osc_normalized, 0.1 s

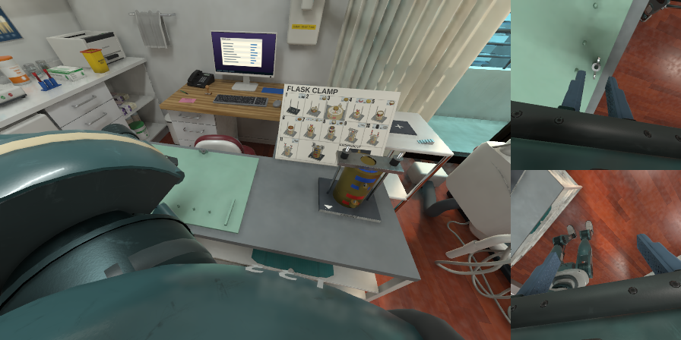R 373 -303 476, 0 0 -100, 0 -100 0, 110. L 135 488 89, 0 0 -100, -79 -61 0, 30. Base. Head 42 45. Camera 89 54 534, 53 47 -71, 67 -74 0

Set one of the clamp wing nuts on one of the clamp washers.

[0.000, 0.000, 0.000, 0.000, 0.000, 0.000, -1.00, -0.005, 0.000, -0.042, 0.000, 0.000, 0.000, 0.46, 0.000, 0.000, 0.000, 0.000, 0.000]
